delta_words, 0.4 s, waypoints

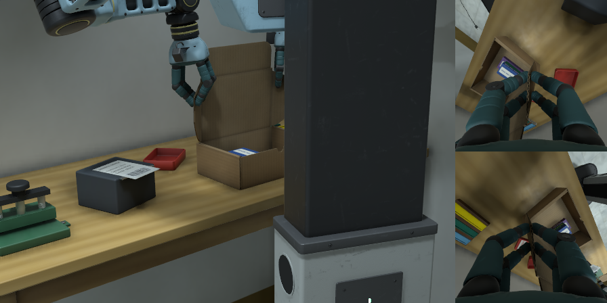R 136 286 1570, -6 99 -12, -1 -12 -99, 0, tips 19 -7 130, 19 6 131, -19 7 131, -19 -6 131. L -74 286 1401, 13 99 4, -97 12 22, 0, tips 19 5 130, 19 -8 131, -19 -7 131, -19 6 130. Base. Camera 1274, -1 28 96, 100 2 0

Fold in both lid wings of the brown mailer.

R right 4 down 5 near 20 tipnear 3 cw 19 tipleft 6t500514493i500478487m500476486r500521488 L right 18 down 5 near 8 tipaway 6 ccw 19 tipright 4t500485492i500524487m500521488r500479488
